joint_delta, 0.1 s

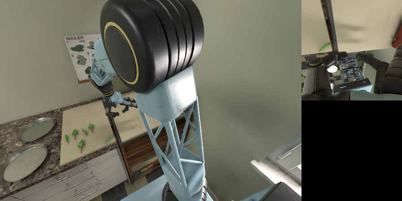R joints -40 13 -26 113 -8 58 111, 583 102 185, 1 -22 -98, -4 -98 22, 21, tips 0 -23 158, 30 124 157, 0 21 160, -30 124 157. Torso joints 472. Camera 17 165 725, 70 -35 -63, -45 -89 0

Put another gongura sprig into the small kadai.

R475526528495542482543501t500499500i500499501m500500500r500500500
